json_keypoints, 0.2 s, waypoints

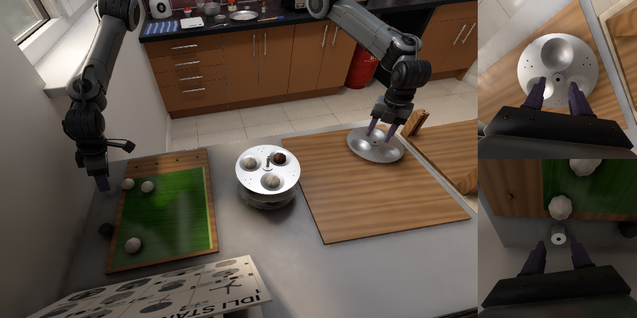R 253 -492 53, 5 -24 -97, 98 22 0, 47. L 284 391 62, 0 0 -100, 72 70 0, 45. Base. Camera 755 -148 587, -67 10 -74, 20 98 -5
{"right": {"points": [246.8, -463.6, 169.1, 220.3, -499.7, 52.8, 285.8, -485.0, 52.7]}, "left": {"points": [284.3, 391.3, 182.3, 307.8, 413.7, 62.2, 261.0, 368.4, 62.3]}, "base": [0.0, 0.0, 0.000]}

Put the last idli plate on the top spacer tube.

{"right": {"points": [250.3, -459.6, 143.3, 223.8, -495.8, 27.0, 289.3, -481.1, 26.9]}, "left": {"points": [284.5, 391.2, 182.4, 307.6, 414.2, 62.4, 261.4, 368.2, 62.4]}, "base": [-0.3, 0.4, 0.000]}
